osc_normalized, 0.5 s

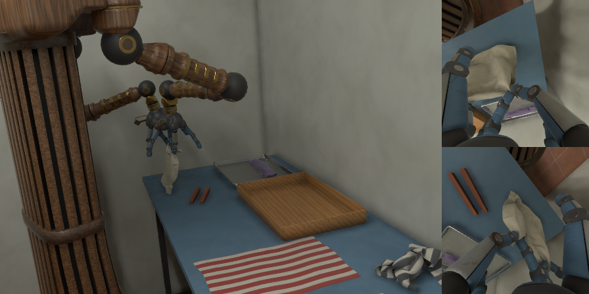R 480 163 189, 3 8 -100, 37 93 9, 0, tips 0 -4 179, 115 0 177, 0 14 177, -121 0 176. L 537 298 189, 23 -10 -97, -2 99 -11, 0, tips 0 3 178, 116 0 177, 0 -15 178, -116 0 177. Base. Camera -580 -1548 725, 59 76 -26, 77 -63 -8

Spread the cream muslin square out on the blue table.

[-0.126, 0.042, 0.231, 0.014, -0.001, 0.105, 1.00, 0.000, 0.000, 0.000, 0.000, 0.000, 0.000, 0.000, 0.000, 0.000, 0.000, 0.000, 0.000, -0.094, 0.030, 0.237, -0.008, -0.116, -0.135, 1.00, 0.000, 0.000, 0.000, 0.000, 0.000, 0.000, 0.000, 0.000, 0.000, 0.000, 0.000, 0.000, 0.000, 0.000, 0.000]
